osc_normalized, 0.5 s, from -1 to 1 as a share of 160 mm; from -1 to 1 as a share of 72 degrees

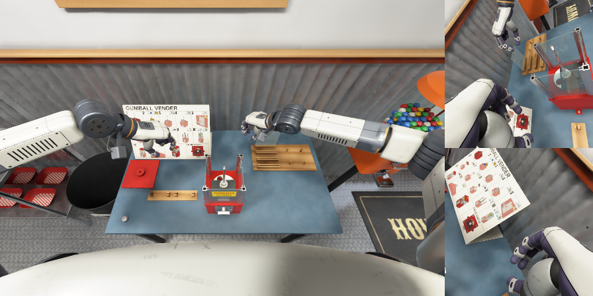R 573 -113 292, 8 7 -99, 76 64 11, 17, tips 15 30 124, 23 63 125, 6 63 125, -10 40 66, -21 39 60. L 445 192 369, -1 0 -100, -50 87 0, 20, tips 15 -23 124, 15 -71 125, 6 -44 74, -10 -40 66, -21 -39 59. Base. Head 0 56. Camera 121 0 865, 56 0 -83, 0 -100 0

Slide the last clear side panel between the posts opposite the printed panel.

[0.394, -0.417, -0.324, -0.002, -0.002, -0.277, 0.64, 0.000, 0.000, 0.000, 0.000, 0.000, 0.000, 0.000, 0.000, 0.000, 0.000, 0.000, 0.000, 0.000, 0.000, 0.000, 0.000, 0.000, 0.000, 0.000, 0.000, 0.000, 0.59, 0.000, 0.000, 0.000, 0.000, 0.000, 0.000, 0.000, 0.000, 0.000, 0.000, 0.000, 0.000, 0.000, 0.000, 0.000, 0.000, 0.000, 0.000, 0.000, 0.000]
